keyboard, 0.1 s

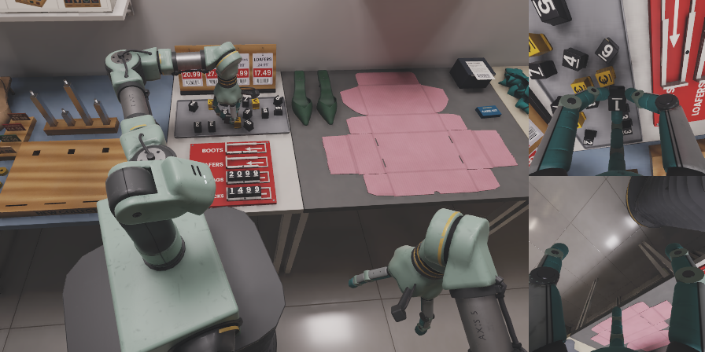R 286 660 185, 0 100 0, -39 0 92, 142, tips 0 -82 147, 71 41 147, -71 41 147. L -90 846 829, 0 100 0, 38 0 -92, 27, tips 0 22 146, 18 -10 147, -19 -11 146. Base. Camera 915, 3 83 56, 100 -4 0

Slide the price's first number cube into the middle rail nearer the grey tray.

L> d14 s20 e10 x15
